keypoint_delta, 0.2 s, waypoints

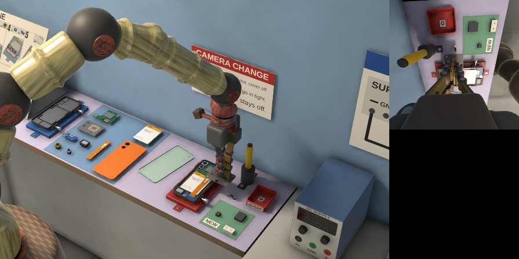R 76 1205 1326, 0 100 0, -56 0 -83, 0. Camera 1280, 0 62 78, 100 0 0

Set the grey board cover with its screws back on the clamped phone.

R481500537499501500499501500
